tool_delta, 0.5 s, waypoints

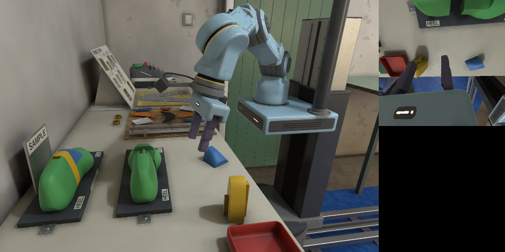R 12 204 483, -26 96 -8, -30 0 95, 53. Camera 1162, 0 36 93, 100 -1 0

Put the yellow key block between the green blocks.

R482460503524530443500
